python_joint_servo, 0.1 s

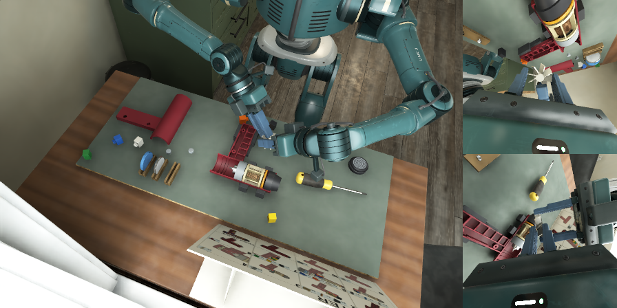R joints 100 34 -101 109 -94 37 -75, 477 29 167, 30 65 -70, 30 64 71, 12. L joints 80 32 -75 77 -58 82 -94, 487 49 153, -30 -64 -71, 72 -64 27, 47. Torso joints 345. Base. Camera 973 99 839, -51 -16 -85, -36 93 3
right.servo_j([1.751, 0.593, -1.771, 1.909, -1.646, 0.652, -1.311])
right.gripper.move(0.012)
left.servo_j([1.390, 0.551, -1.305, 1.351, -1.021, 1.436, -1.637])
left.gripper.move(0.047)
torso.move(0.345)
base.move(0.000, 0.000, 0.000)

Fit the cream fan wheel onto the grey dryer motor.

right.servo_j([1.752, 0.593, -1.770, 1.909, -1.644, 0.654, -1.312])
right.gripper.move(0.009)
left.gripper.move(0.043)
